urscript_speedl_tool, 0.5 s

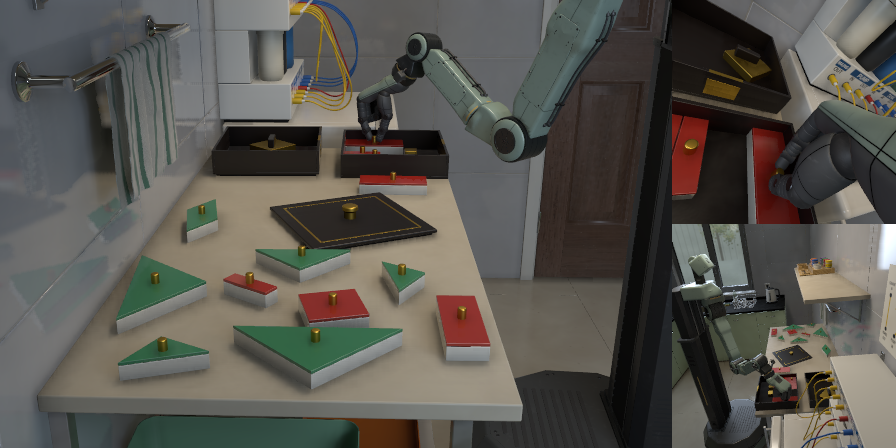R 97 480 1976, -1 100 1, -83 -1 56, 1, tips 20 41 149, 22 68 150, 8 54 76, -13 51 68. Base. Camera 1332, 0 34 94, 100 0 0

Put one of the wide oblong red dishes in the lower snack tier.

speedl(in_tool([0.001, 0.000, -0.013, 0.00, 0.00, 0.00]), a=5)
rq_move(243)
set_thumb([-0.002, -0.016, 0.001])
set_index([-0.002, 0.015, 0.001])
set_middle([0.000, 0.000, 0.000])
set_ring([0.000, 0.000, 0.000])
set_base([0.000, 0.000, 0.000])
